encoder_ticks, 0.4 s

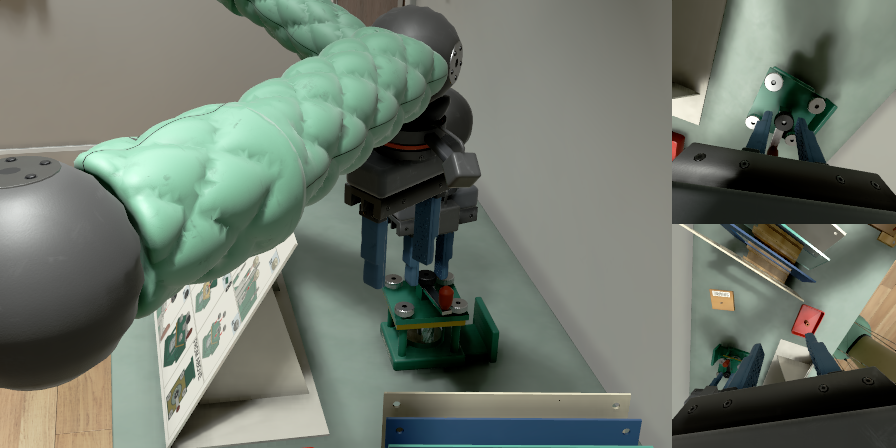R joints 100 37 -99 101 -83 86 113, 789 -111 312, 0 0 -100, -77 -64 0, 58. L joints 90 37 -106 87 90 -73 -19, 873 198 120, 0 0 -100, 94 35 0, 33. Torso joints 741. Camera 646 -1041 845, 8 88 -46, 100 -7 2
3182,2471,926,3200,1100,3021,3337,58,3067,2472,844,3040,3070,1214,1828,33,741

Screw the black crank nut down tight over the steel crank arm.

3182,2471,925,3199,1100,3021,3336,58,3070,2470,839,3040,3072,1215,2426,33,741
